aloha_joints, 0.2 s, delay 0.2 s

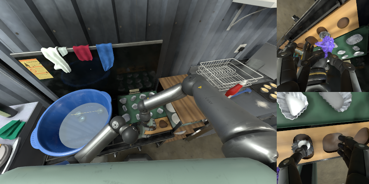R joints 78 8 -128 94 -61 -17 -103, 402 -90 738, 3 -16 -99, 18 -97 16, 86, tips 0 -53 145, 23 50 147, 0 50 147, -23 50 147. L joints 7 14 -46 123 -83 -85 14, 355 -25 856, 44 -24 -87, 49 87 1, 0, tips 0 17 145, 23 -77 145, 0 1 145, -23 -77 145. Torso joints 796. Base. Head -2 50. Camera 131 -3 1518, 64 -2 -77, -3 -100 0
[0.130, 0.242, -0.805, 2.145, -1.444, -1.492, 0.244, 0.00, 0.000, 0.017, 0.145, 0.023, -0.077, 0.145, 0.000, 0.001, 0.145, -0.023, -0.077, 0.145, 1.364, 0.145, -2.230, 1.645, -1.058, -0.295, -1.796, 0.68, 0.000, -0.053, 0.145, 0.023, 0.050, 0.147, 0.000, 0.050, 0.147, -0.023, 0.050, 0.147, 0.796, 0.000, 0.000, 0.000, -0.033, 0.874]

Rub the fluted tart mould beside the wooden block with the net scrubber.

[0.068, 0.198, -0.734, 2.157, -1.454, -1.523, 0.168, 0.00, 0.000, 0.003, 0.139, 0.023, -0.077, 0.146, 0.000, 0.019, 0.134, -0.023, -0.077, 0.146, 1.372, 0.137, -2.227, 1.653, -1.082, -0.294, -1.775, 0.70, 0.000, -0.055, 0.145, 0.023, 0.050, 0.147, 0.000, 0.051, 0.147, -0.023, 0.050, 0.147, 0.795, 0.000, 0.000, 0.000, -0.033, 0.874]
